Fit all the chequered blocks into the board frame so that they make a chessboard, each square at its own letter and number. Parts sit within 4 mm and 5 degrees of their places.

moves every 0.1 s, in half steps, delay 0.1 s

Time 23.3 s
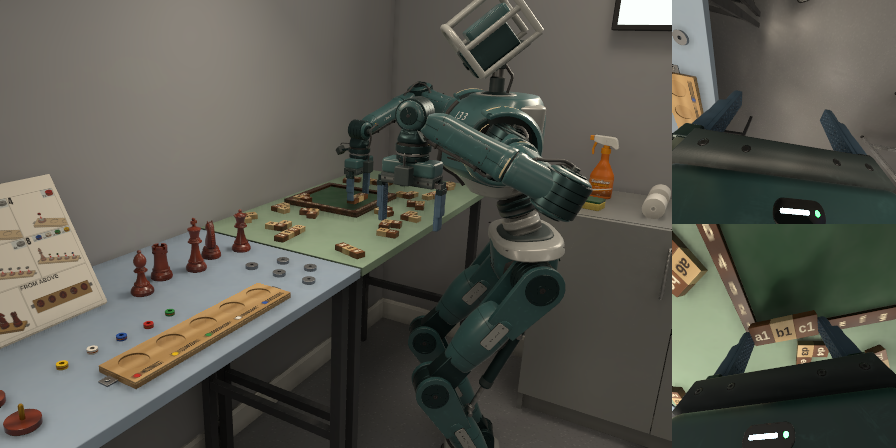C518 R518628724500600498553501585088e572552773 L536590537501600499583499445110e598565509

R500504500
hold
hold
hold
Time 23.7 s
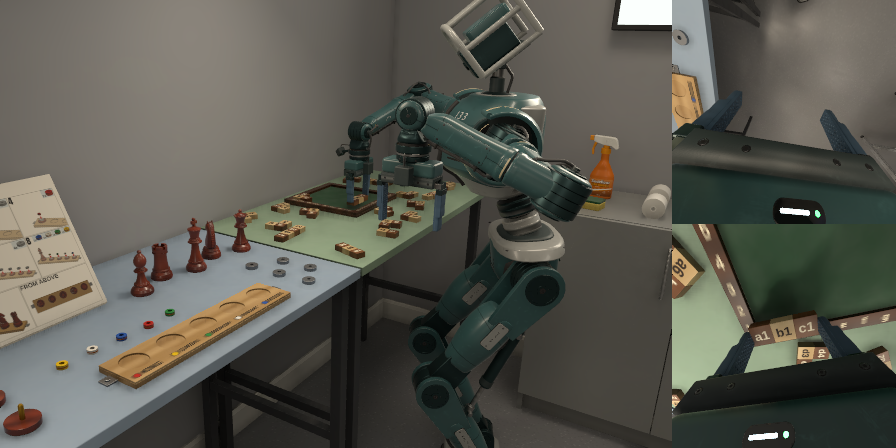C518 R518629724500600499553501585088e572552773 L536590537501600499583499445110e597565509

R500502500
R497504501503500499500
R497506501
R498508499
R500508500
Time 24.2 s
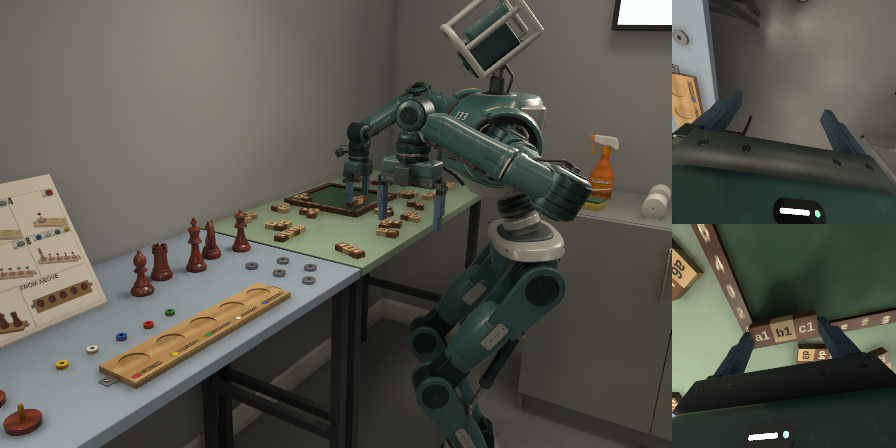C518 R518630724500600500553500585088e571552772 L536590537501600499583499445110e597565509

R500506500
R500506500
R500506500
R500506500
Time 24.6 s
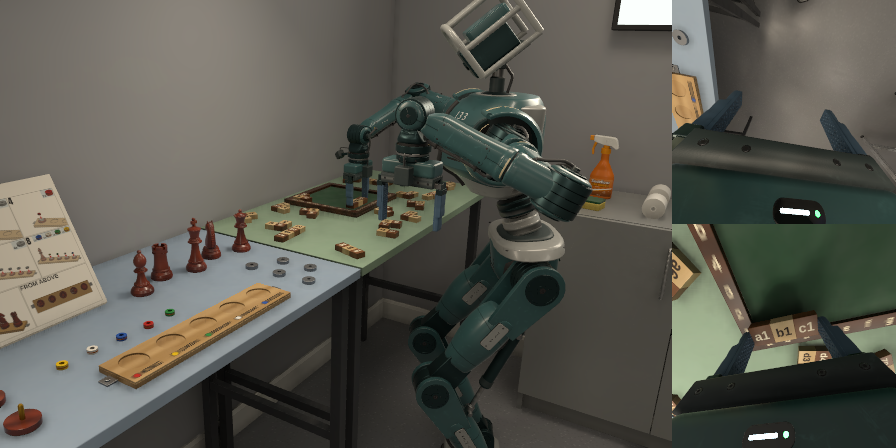C518 R518632724500600500553500585088e570552772 L536590537501600499583499445110e597565509

R500508500
R500510500
R501510498
R502508496
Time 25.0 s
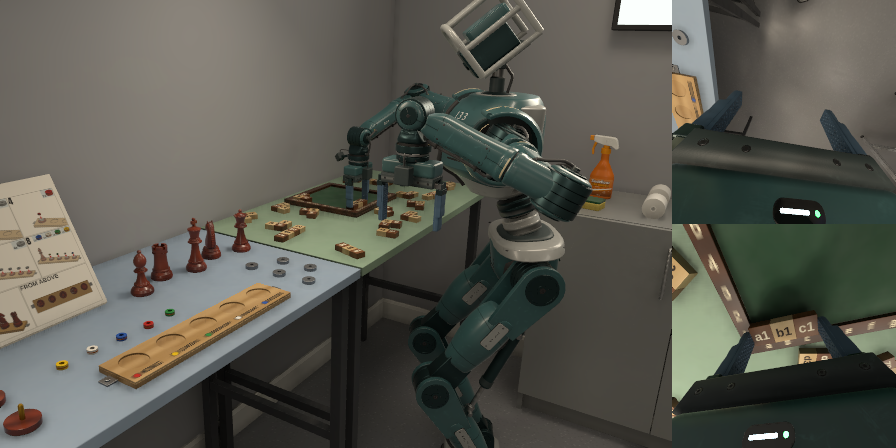C518 R518634724500600500553500585088e570553772 L536590537501600499583499445110e597565509

R501506498
R501504498498500499510
R501502498498500499506
hold
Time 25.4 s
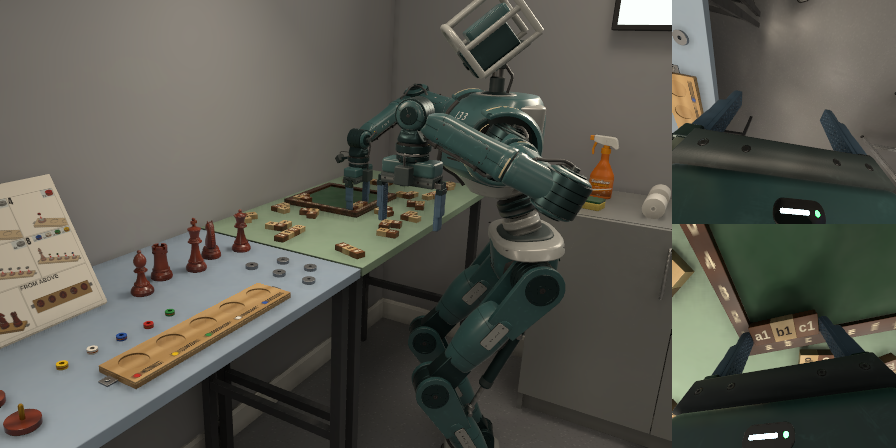C518 R518635723501600499553500585097e569553772 L536590537501600499583499445110e597565509

hold
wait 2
R500486500
R499472497500496500500
R496464483502484501500
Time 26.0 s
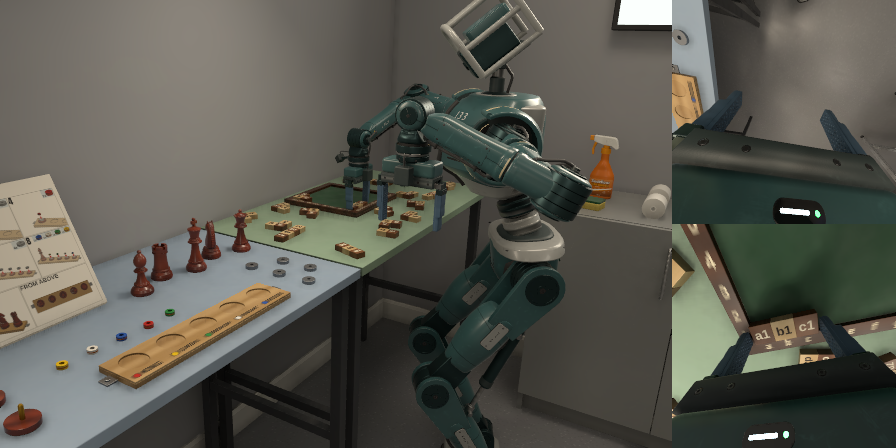C518 R518634723501600499553501585094e570553772 L536590537501600499583499445110e598565509

R494464463500468500500
R493472434500444500500
R491482414500424500460
R489492402501414498460
